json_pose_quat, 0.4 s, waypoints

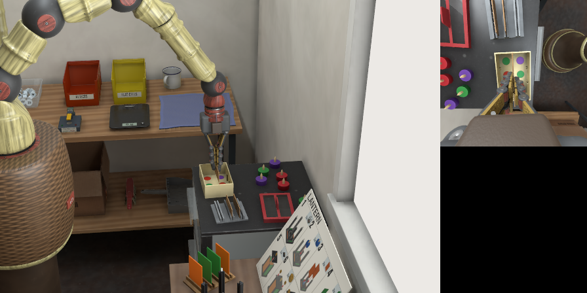R 606 274 83, 3 -10 -100, -96 -28 0, 1. Camera 864 -1671 1255, -11 86 -49, 99 12 0
{"arm": {"position": [0.606, 0.274, 0.083], "rotation": [0.030, 0.797, -0.601, 0.040], "gripper": 0.001}}

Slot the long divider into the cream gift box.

{"arm": {"position": [0.606, 0.274, 0.071], "rotation": [0.014, 0.798, -0.602, 0.018], "gripper": 0.000}}
